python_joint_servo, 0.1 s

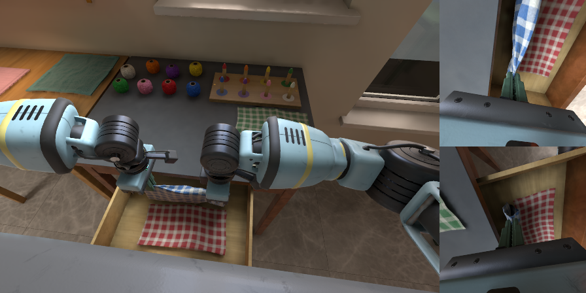R joints 98 9 -89 101 68 -91 2, 403 33 753, -1 1 -100, -100 1 1, 2. L joints 113 53 -107 123 -106 73 -16, 402 226 752, 0 0 -100, -100 0 0, 3. Torso joints 361. Base. Head 7 54. Camera 202 9 1252, 58 7 -81, 12 -99 0
right.servo_j([1.711, 0.166, -1.557, 1.758, 1.189, -1.581, 0.028])
right.gripper.move(0.002)
left.servo_j([1.979, 0.919, -1.875, 2.154, -1.858, 1.281, -0.283])
left.gripper.move(0.003)
torso.move(0.361)
base.move(0.000, 0.000, 0.000)
head.move(0.120, 0.950)

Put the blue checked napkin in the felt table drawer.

right.servo_j([1.703, 0.167, -1.571, 1.781, 1.179, -1.576, 0.054])
right.gripper.move(0.000)
left.servo_j([1.965, 0.931, -1.882, 2.183, -1.885, 1.278, -0.260])
left.gripper.move(0.005)
